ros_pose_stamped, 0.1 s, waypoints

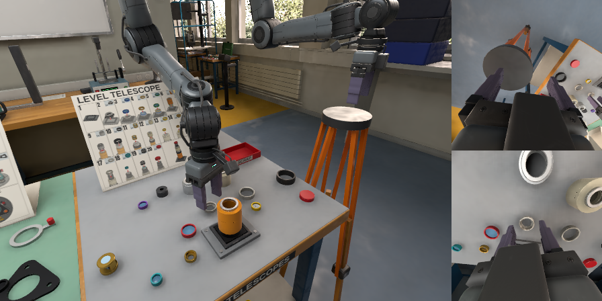R 300 -265 883, -1 0 -100, -11 99 0, 51. L 487 184 1078, 0 0 -100, 0 -100 0, 94. Base. Camera 654 -563 1272, -61 63 -48, 74 68 -4
right_pose: {position: {x: 0.2998, y: -0.2652, z: 0.8830}, orientation: {x: 0.056, y: -0.998, z: 0.001, w: 0.003}}
right_gripper: {position: 0.0509}
left_pose: {position: {x: 0.4873, y: 0.1841, z: 1.0776}, orientation: {x: -1.000, y: 0.000, z: 0.000, w: 0.000}}
left_gripper: {position: 0.0940}
base: {forward: 0.0000, left: 0.0000, turn_left: 0.000}

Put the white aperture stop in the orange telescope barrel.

right_pose: {position: {x: 0.2993, y: -0.2658, z: 0.8750}, orientation: {x: 0.055, y: -0.999, z: 0.000, w: 0.002}}
left_pose: {position: {x: 0.4874, y: 0.1841, z: 1.0777}, orientation: {x: -1.000, y: 0.000, z: 0.000, w: 0.000}}
base: {forward: -0.0001, left: -0.0002, turn_left: 0.000}
